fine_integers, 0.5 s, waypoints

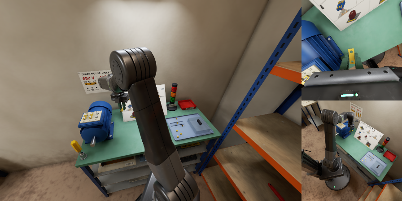R 379 443 247, 1 0 -100, 15 -99 1, 17. Base. Camera -88 36 739, 75 31 -59, 38 -93 0
37853,44266,24667,31277,2367,110,1672,0,0,0

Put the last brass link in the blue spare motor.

29515,55070,27296,30431,7830,8,800,2,-11,0
